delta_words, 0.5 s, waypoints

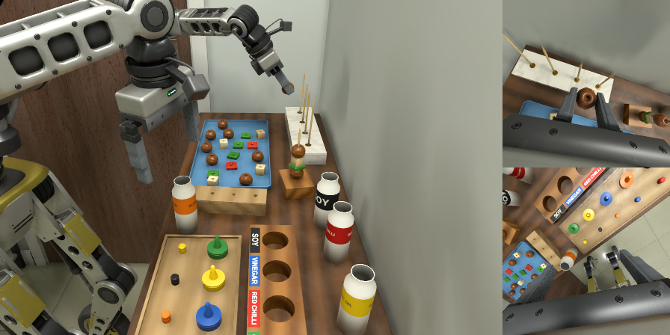R -124 290 505, 3 100 8, -47 9 -88, 110. L 99 360 986, 57 82 6, 10 0 -99, 31. Base. Camera 551, 0 53 85, 100 0 0

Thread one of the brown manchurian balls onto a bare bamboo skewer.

R right 0 L right 17 up 21 near 24 tipaway 0 close 4
